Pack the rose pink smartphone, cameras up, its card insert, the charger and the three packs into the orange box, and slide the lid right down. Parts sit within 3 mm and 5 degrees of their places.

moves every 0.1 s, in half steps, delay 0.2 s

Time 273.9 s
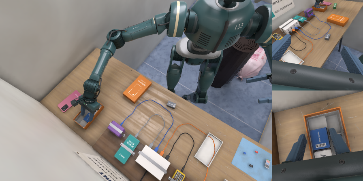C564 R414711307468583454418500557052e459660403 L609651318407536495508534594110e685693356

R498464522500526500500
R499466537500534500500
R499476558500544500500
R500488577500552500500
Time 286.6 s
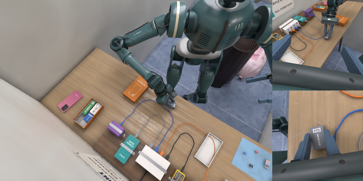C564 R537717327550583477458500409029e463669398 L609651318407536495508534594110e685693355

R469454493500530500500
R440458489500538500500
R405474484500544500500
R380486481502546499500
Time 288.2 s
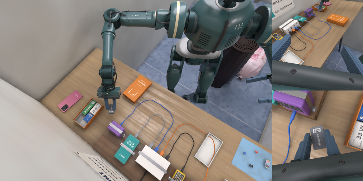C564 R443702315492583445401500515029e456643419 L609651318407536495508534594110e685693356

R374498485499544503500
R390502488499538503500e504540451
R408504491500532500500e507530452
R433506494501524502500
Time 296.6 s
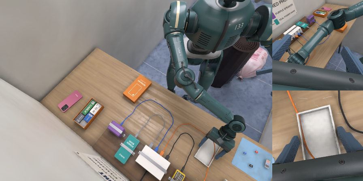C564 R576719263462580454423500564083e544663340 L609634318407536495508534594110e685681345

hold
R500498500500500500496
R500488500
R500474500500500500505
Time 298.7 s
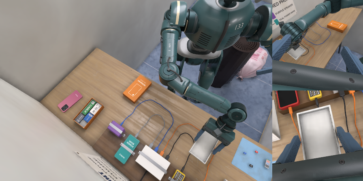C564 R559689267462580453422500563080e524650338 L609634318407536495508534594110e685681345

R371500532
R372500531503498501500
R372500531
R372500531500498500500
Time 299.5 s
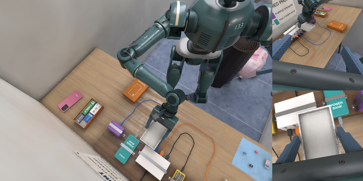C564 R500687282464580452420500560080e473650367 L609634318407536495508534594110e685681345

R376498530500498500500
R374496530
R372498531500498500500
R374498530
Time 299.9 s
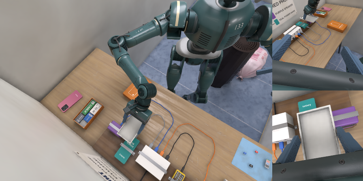C564 R476687288465580452419500559080e465649380 L609634318407536495508534594110e685681345

R376498530499498503500
R380508528
R388518527500498500500
R416534520
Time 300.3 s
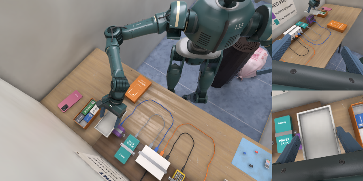C564 R445687296465580451418500558080e458648398 L609634318407536495508534594110e685681345

R445546513
R472542507
R491530504
R498516501
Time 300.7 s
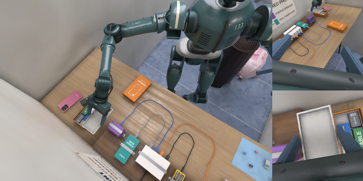C564 R432695300466581451418500557080e458648401 L609634318407536495508534594110e685681345

R500504500
hold
hold
R490504508499500498500
R477508518499500496500
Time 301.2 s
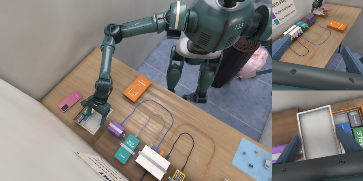C564 R431698300466580451418500557080e458649401 L609634318407536495508534594110e685681345

R462514528499500492500
R451518534498500490500
R444520539497502488500
R446522538498502490500
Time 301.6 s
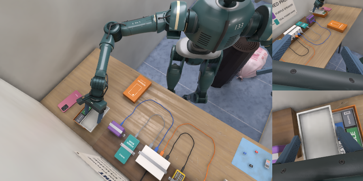C564 R425700304469581451418504557080e457649404 L609634318407536495508534594110e685681345

R457524532499500492500
R470524523500500494500
R483522511
R494518502
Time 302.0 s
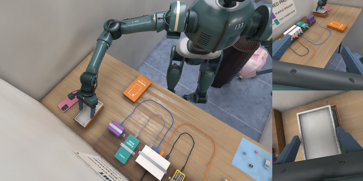C564 R415705312475583450419511557080e457648408 L609634318407536495508534594110e685681345

R494510491
R492502486
R494502490496500501500
R497504499493500505500
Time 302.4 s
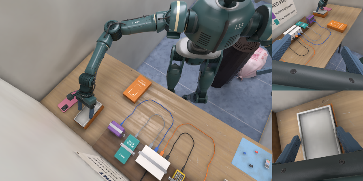C564 R413708312476583450419511558080e457649407 L609634318407536495508534594110e685681345

R498504505493500505500
R496502506494500502500
R493502505
R495502504501500502500
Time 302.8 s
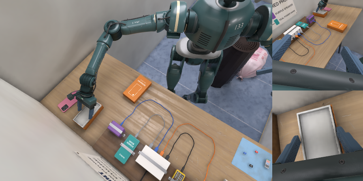C564 R412709312473580446419512557080e457649408 L609634318407536495508534594110e685681345

R499502503505500507500
R502504499506500510500
R503506497509500512500
R504506499508500510500
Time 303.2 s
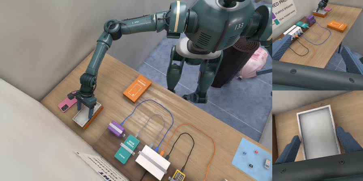C564 R411709312471580448418508557080e457649408 L609634318407536495508534594110e685681345

R502504499505500507500
R500504500
hold
R500502500
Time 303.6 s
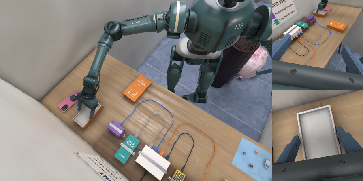C564 R411710312466580451418500557080e457650407 L609634318407536495508534594110e685681345

hold
hold
R500500500500500500511
hold
hold
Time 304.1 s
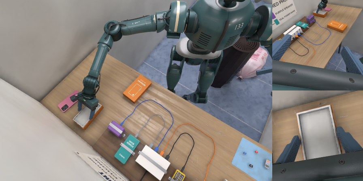C564 R411711312466580451418500557082e457650407 L609634318407536495508534594110e685681345

hold
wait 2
R498484501498502501490
R494468507
R482458520500504500500
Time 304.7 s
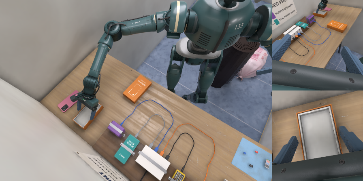C564 R411711312466580451418500557091e457650407 L609634318407536495508534594110e685681345

R467456537500506500500
R448462559500510500500
R435472575498510501500
R431478581498510501500
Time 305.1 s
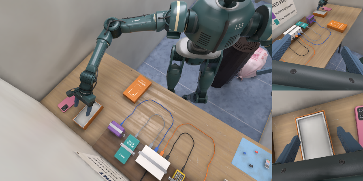C564 R406701318464580452421500561081e456646413 L609634318407536495508534594110e685681345

R433480576500510500500
R443484563500508500500
R457488549501506502500e500496522
R471490535501506502500e500500515
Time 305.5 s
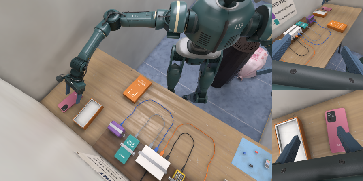C564 R392697335460580455425500567081e457642421 L609634318407536495508534594110e685681345

R482494520e499500509
R490496508e501498502
R497500503e498500501
Re500500500
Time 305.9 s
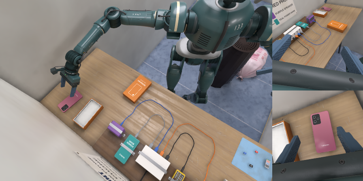C564 R386695342458579456427500569081e457642423 L609634318407536495508534594110e685681344

hold
R499504498
R494518496
R491538493
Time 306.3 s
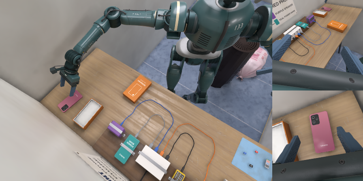C564 R386695342458579456427500569081e457642423 L609634318407536495508534594110e685681344

R484562487
R480578482
R478580483
R481574484500502500500
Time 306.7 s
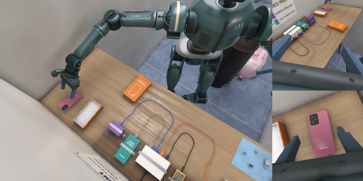C564 R384703340458579456427500569081e456644419 L609634318407536495508534594110e685681344

R485554489
R491534493
R497514497
hold
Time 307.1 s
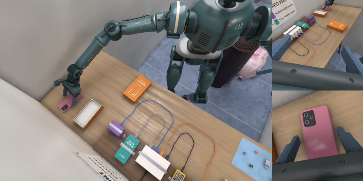C564 R380719337458579456428500569081e457653407 L609634318407536495508534594110e685681344

hold
R500500500500500500493
hold
R500500500500500500493
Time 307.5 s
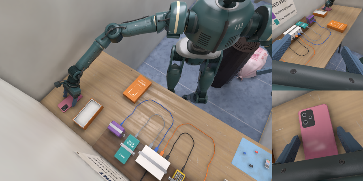C564 R379720336458579456428500569078e457653406 L609634318407536495508534594110e685681344

R500500500500500500493
R500500500500500500493
hold
R500498500
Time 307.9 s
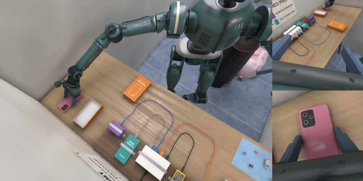C564 R379720336458579456428500569071e457653406 L609634318407536495508534594110e685681344

R500486500
R501470497500498500500
R508452493500496500500
R516440485498492501500
R530440473498488501500
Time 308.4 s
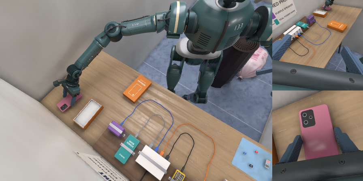C564 R380714336459580456427500568071e457651408 L609634318407536495509534594110e685681344

R543448462500486500500
R545466456500486500500
R538484461500488500500
R528496472500492500500
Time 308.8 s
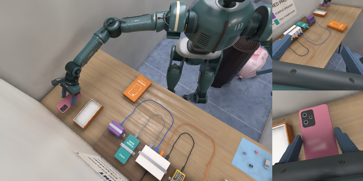C564 R388704328463579452421500561071e457647411 L609634318407536495508534594110e685681344

R518502484500496500500
R509504494
hold
hold
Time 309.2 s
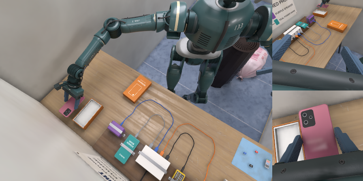C564 R392704324465579450418500558071e457648410 L609634318407536495509534594110e685681344

R500498500
R502498499
R512500493
R525504488
R538508483500498500500
R548510479
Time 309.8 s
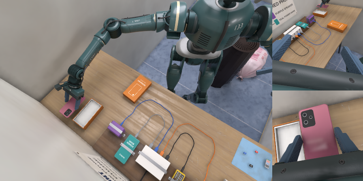C564 R394704323465579450418500558071e457648410 L609634318407536495509534594110e685681344

R551510478
R551510478
R551512478
R548512479
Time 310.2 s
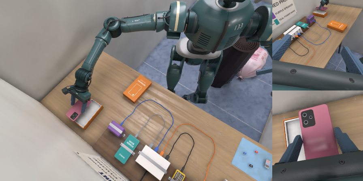C564 R403706319465579450418500557071e457648411 L609634318407536495508534594110e685681344

R533514487e498498494
R517516493e500496494
R505510496499500498500
hold
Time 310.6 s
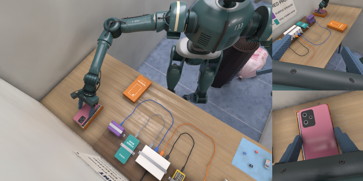C564 R412709315465579450418499557071e457648410 L609634318407536495508534594110e685681344

hold
hold
R501500502500500500510
hold
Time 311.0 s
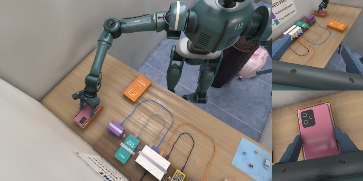C564 R413711314466580450418500557071e457648409 L609634318407536495508534594110e685681345

R500498500
hold
hold
hold
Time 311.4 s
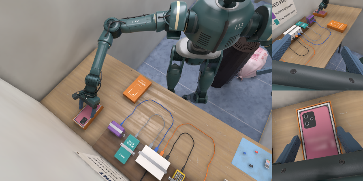C564 R413711314466580450418500557081e457648410 L609634318407536495508534594110e685681345

R500482500
R500464500
R500446500
R500438500
R500450500501500502500
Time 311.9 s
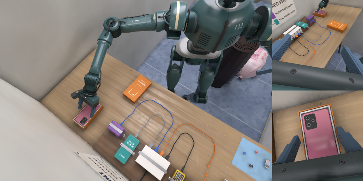C564 R413707314466580450418500557081e457647410 L609634318407536495508534594110e685681345

R500468500
R498486501500500500500
hold
R500500500
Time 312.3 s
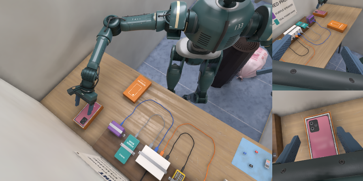C564 R413696314465579450418500557081e456645412 L609634318407536495508534594110e685681345

hold
B499500499
B491498496
B477494489
B462490482
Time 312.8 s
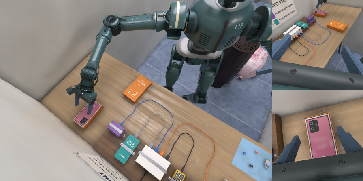C564 R412696316465580451418500558081e456645414 L609634318407536496509534594110e684681345

B454488478
B453488478
B459490481
B472493487
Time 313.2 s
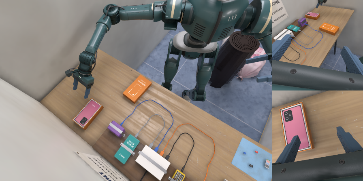C564 R405696343462579452422500562081e454645433 L601634335407536501514534593110e679681355

hold
hold
hold
hold
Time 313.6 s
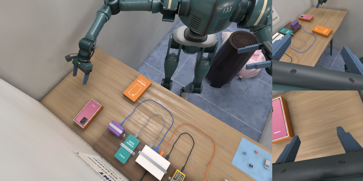C564 R401696359461579453423500564081e453645453 L597633345407536504517534592110e674681365

hold
hold
hold
hold
